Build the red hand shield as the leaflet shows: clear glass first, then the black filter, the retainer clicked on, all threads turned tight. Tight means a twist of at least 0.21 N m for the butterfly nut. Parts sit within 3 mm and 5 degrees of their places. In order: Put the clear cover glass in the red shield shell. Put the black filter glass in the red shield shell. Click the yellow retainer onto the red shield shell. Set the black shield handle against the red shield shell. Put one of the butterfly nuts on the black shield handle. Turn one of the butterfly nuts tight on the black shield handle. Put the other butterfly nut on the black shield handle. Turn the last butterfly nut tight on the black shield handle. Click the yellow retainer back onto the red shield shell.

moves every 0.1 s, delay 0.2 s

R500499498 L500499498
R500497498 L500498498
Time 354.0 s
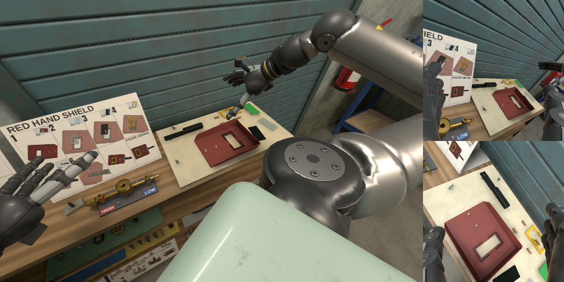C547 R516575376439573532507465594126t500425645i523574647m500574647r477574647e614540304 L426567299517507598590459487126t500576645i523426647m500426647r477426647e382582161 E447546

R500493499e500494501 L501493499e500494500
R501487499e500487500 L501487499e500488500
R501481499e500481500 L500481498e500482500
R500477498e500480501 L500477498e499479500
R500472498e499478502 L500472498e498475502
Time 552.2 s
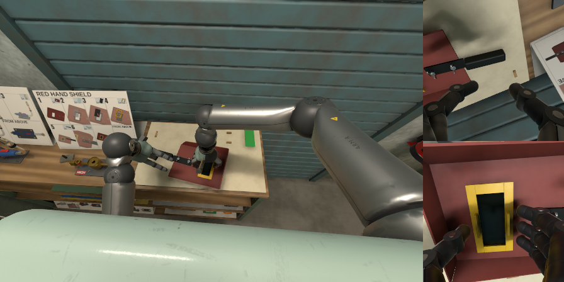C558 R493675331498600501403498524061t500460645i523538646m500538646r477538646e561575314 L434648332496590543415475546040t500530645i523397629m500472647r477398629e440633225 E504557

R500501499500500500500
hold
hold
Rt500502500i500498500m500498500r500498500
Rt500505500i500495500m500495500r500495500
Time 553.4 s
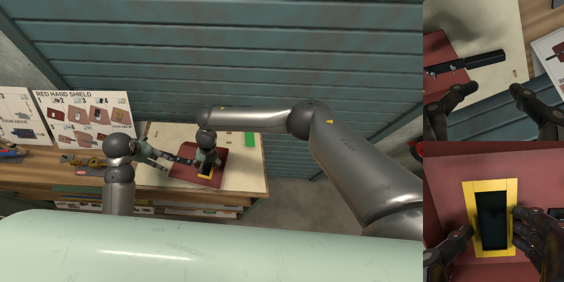C558 R493678331499600500403499524049t500466645i523532647m500533647r477532646e559576313 L434648332496590543415475546040t500530645i523397629m500472647r477398629e440633225 E504557

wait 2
R501498499
R501497499
R500497499
R500497499e498494502
Re500496501
R501498499
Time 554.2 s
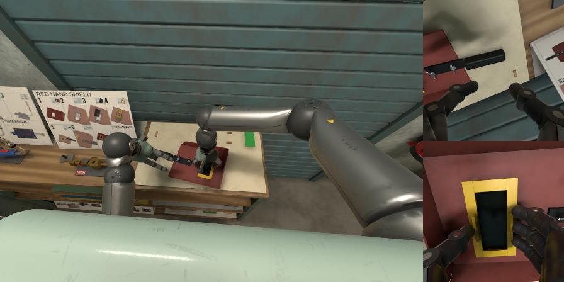C558 R493678331499600500403499524048t500467645i523532646m500532647r477531647e559576313 L434648332496590543415475546040t500530645i523397629m500472647r477398629e440633225 E504557

hold
hold
hold
R501497499
R500495499
R500495499
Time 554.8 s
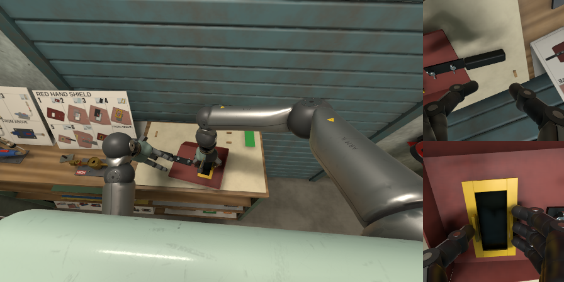C558 R493677331499600500403499524048t500467645i523532646m500532647r477531647e559575313 L434648332496590543415475546040t500530645i523397629m500472647r477398629e440633225 E504557

R500496499
R501499499
R501502499
R501503499
R501503499
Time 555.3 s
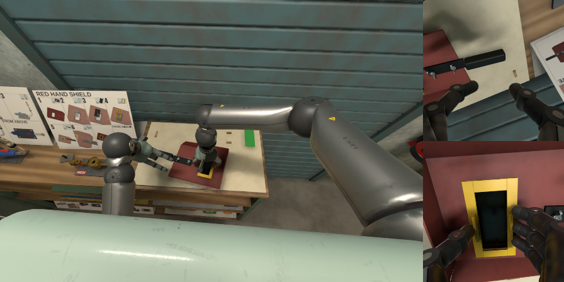C558 R493676331499600500403499524048t500467645i523532646m500532647r477531647e560574314 L434648332496590543415475546040t500530645i523397629m500472647r477398629e440633225 E504557

R501503499
R500503498
R500502498
R501502499
R501503499
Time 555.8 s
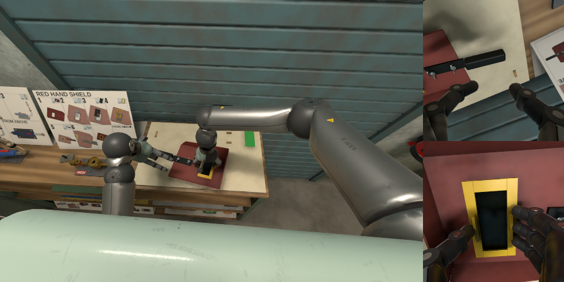C558 R493678331499600500403499524048t500467645i523532646m500532647r477531647e559575313 L434648332496590543415475546040t500530645i523397629m500472647r477398629e440633225 E504557

R501504499
R501505499
R501507499
R502508499
R502509499
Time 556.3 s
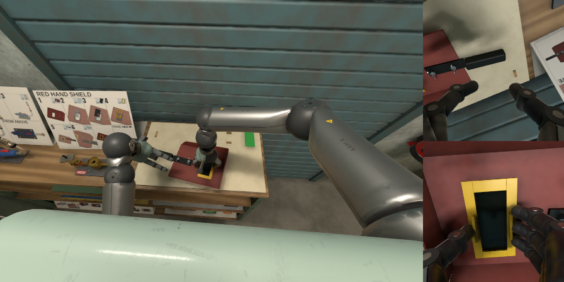C558 R493679332498600501403498524048t500466645i523531646m500532646r477531646e559576313 L434648332496590543415474546040t500530645i523397629m500472647r477398629e440633225 E504557

R502511499
R502512499
hold
hold
R502508499
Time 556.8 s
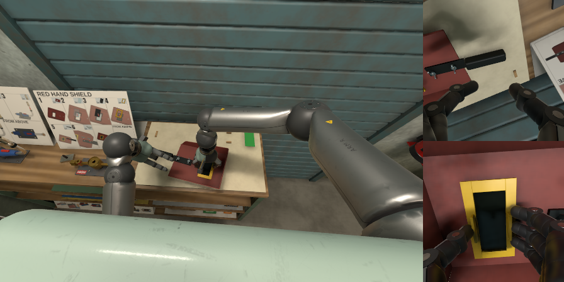C558 R493679333497600501403497524048t500465644i523530646m500531646r477530646e559577314 L434648332496590543415474546040t500530645i523397629m500472647r477398629e440633226 E504557

R502504499
R502501499
R502500499
R501498499
R501497499
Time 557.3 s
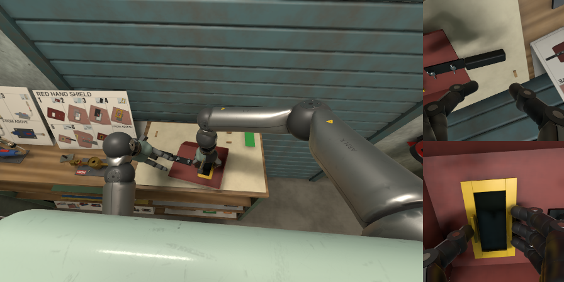C558 R493679332498600501403498524048t500466644i523531646m500531646r477530646e559576313 L434648332496590543415475546040t500530645i523397629m500472647r477398629e440633225 E504557

R501496499
R501495499
hold
hold
hold
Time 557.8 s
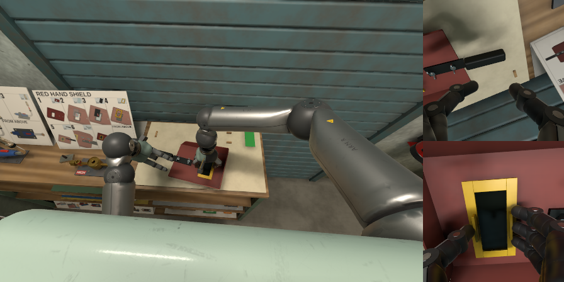C558 R493678331498600501403498524048t500466645i523531646m500532647r477531647e559576313 L434648332496590543415475546040t500530645i523397629m500472647r477398629e440633224 E504557

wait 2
R500499499
R500500499
hold
R501500499t500507499m500496499
Rt500502500i500499500m500499500r500499500
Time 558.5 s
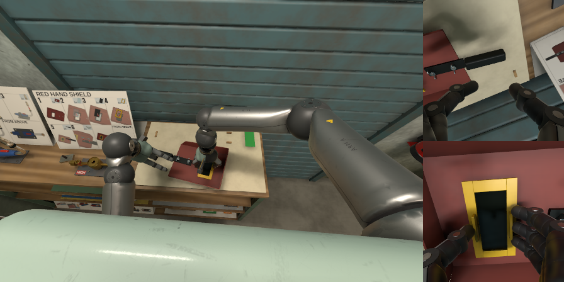C558 R493678331499600500403499524048t500466645i523531646m500532647r477531647e559576313 L434648332496590543415475546040t500530645i523397629m500472647r477398629e440633224 E504557

Rt500499500i500501500m500501500r500501500
hold
Rt500499500i500501500m500501500r500501500
Ri500501500m500501500r500501500
Rt500497500i500503500m500503500r500504500
Rt500495500i500505500m500505500r500506500
Rt500496500i500505500
hold
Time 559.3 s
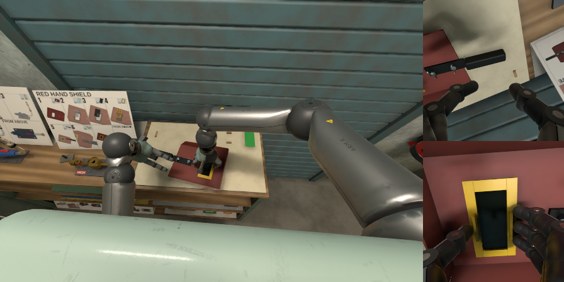C558 R493678331499600500403499524054t500463645i523534646m500535647r477534647e559576313 L434648332496590543415475546040t500530645i523397629m500472647r477398629e440633225 E504557

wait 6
R501498499
hold
R501496499
R500492498
R500487499
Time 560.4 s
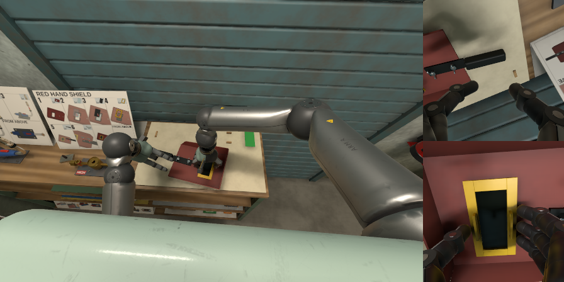C558 R493678331499600500403499524060t500460645i523538646m500538647r477538647e559576313 L434648332496590543415475546040t500530645i523397629m500472647r477398629e440633225 E504557

R501481499e503487504
R503475498e505479506
R509469495503500501500e515472507
R517467492506500503500e530475504
R528469487512500505500e550482498
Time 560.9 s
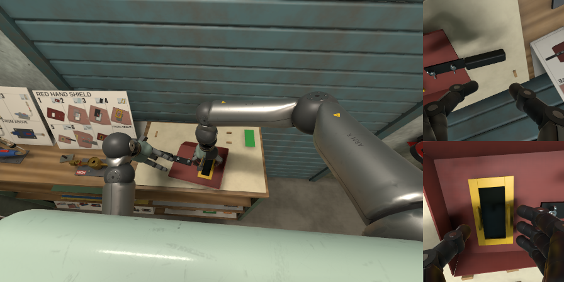C558 R494670331499600501403498524060t500460645i523538646m500538647r477538647e561570315 L434648332496590543415475546040t500530645i523397629m500472647r477398629e440633224 E504557

R536473483517500507500e559487492
R536476482518500508500e556491487
R532480483516500508500e550493484
R525485487513500506500e541496485
R519489490510500504500
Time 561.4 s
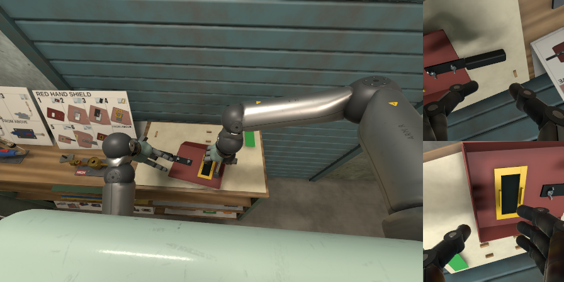C558 R508654325489596524404483522060t500460645i523538646m500538647r477538647e586560313 L434648332496590543415475546040t500530645i523397629m500472647r477398629e440633225 E504557

R510494494505500502500
hold
hold
hold
hold
